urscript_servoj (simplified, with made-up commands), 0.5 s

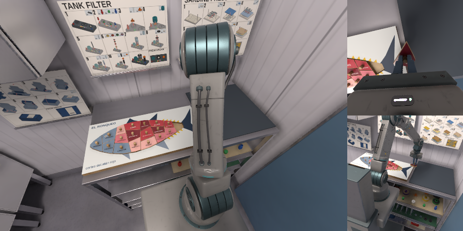R joints -1 23 -27 111 14 49 -26, 486 -171 95, 0 0 -100, -13 -99 0, 12. Torso joints 532. Base. Head -17 49. Camera -2 127 641, 63 -19 -75, -29 -96 0
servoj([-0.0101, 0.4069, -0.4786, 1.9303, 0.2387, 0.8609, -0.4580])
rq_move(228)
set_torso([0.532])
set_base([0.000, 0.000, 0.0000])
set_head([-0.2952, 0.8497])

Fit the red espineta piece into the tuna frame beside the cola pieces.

servoj([-0.1118, 0.2569, -0.3271, 2.1326, 0.1101, 0.7701, -0.7596])
rq_move(255)
set_base([0.000, 0.000, 0.0005])
